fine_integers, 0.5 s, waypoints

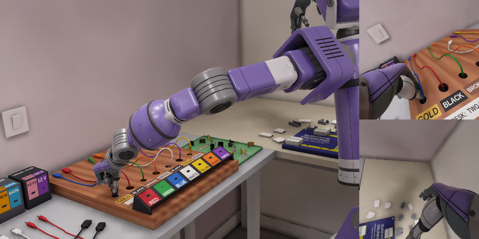R 561 -368 438, -44 18 -88, 83 -29 -47, 96, tips 15 -12 123, 21 106 124, 4 106 125, -13 107 122. L 376 658 62, 12 -12 -99, -95 -31 -8, 0, tips 12 -41 125, 16 -52 126, 7 -44 66, -10 -41 59. Base. Camera -763 1141 645, 80 -52 -29, -55 -83 -5
56140,-36845,43782,-22109,-15532,3684,9600,1496,-1205,12306,2111,10566,12424,396,10633,12532,-1254,10669,12162,37613,65750,6209,25016,-18347,2624,0,1157,-4112,12545,1642,-5239,12588,651,-4447,6613,-983,-4136,5911,0,0,0

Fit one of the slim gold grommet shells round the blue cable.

56156,-36850,43750,-22107,-15529,3688,9600,1492,-1200,12307,2113,10562,12425,393,10631,12533,-1256,10666,12164,37701,65790,6335,23368,-16241,1835,0,1501,-5173,12255,1768,-4398,12337,652,-4455,6613,-981,-4139,5903,-1,4,-1
